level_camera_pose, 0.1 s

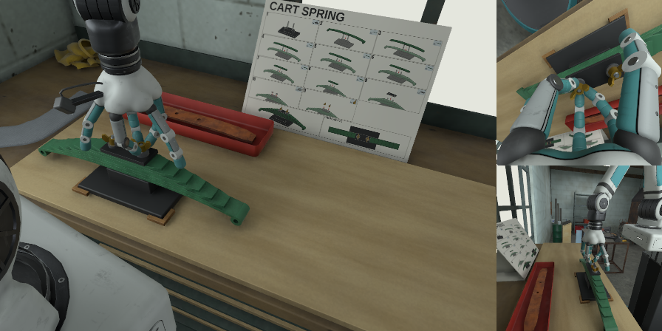R -188 410 522, 0 100 0, 24 0 97, 16, tips 0 -14 146, 90 -29 145, 9 13 147, -10 14 147, -89 -29 145. Base. Camera 546, 1 66 75, 100 -2 0
R453603380500600500524500597016t500500500i500500500m500500500r500500500l500500500 B500500500

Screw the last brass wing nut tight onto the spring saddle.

R453602381500600500524500597017m500501500r499500500l500499500
